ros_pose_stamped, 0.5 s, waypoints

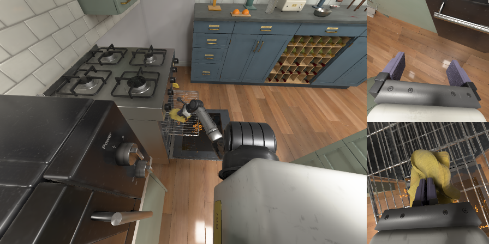R 301 -659 576, 68 -4 -73, -6 -100 0, 3. L 5 618 869, 38 49 -79, 33 -87 -37, 94. Base. Head -80 54. Camera 172 -71 1306, 10 -57 -81, -99 -17 0
right_pose: {position: {x: 0.3015, y: -0.6589, z: 0.5756}, orientation: {x: 0.930, y: -0.026, z: 0.367, w: 0.012}}
right_gripper: {position: 0.0034}
left_pose: {position: {x: 0.0047, y: 0.6178, z: 0.8686}, orientation: {x: -0.938, y: -0.122, z: -0.231, w: 0.229}}
left_gripper: {position: 0.0940}
base: {forward: 0.0000, left: 0.0000, turn_left: 0.000}
head: {pan: -1.400, tilt: 0.949}

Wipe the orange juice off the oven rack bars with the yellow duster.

right_pose: {position: {x: 0.2940, y: -0.6630, z: 0.5755}, orientation: {x: 0.926, y: -0.050, z: 0.373, w: 0.022}}
right_gripper: {position: 0.0000}
left_pose: {position: {x: 0.0050, y: 0.6174, z: 0.8683}, orientation: {x: -0.938, y: -0.122, z: -0.231, w: 0.229}}
